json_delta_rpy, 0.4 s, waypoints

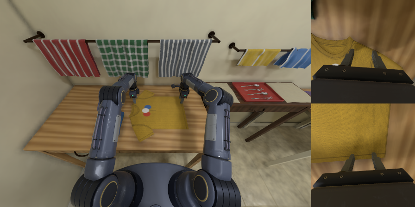R 662 -217 852, 0 0 -100, 100 0 0, 49. L 663 174 852, 0 0 -100, 100 -1 0, 51. Base. Head 0 49. Camera 53 0 1502, 66 0 -75, 0 -100 0

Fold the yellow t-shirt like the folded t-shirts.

{"right": {"position": {"x": -0.9, "y": 1.7, "z": -18.4}}, "left": {"position": {"x": -2.6, "y": -2.9, "z": -19.1}}, "base": {"forward": 0.1, "left": -0.1, "turn_left": 0.0}, "head": {"pan": -0.1, "tilt": 0.0}}
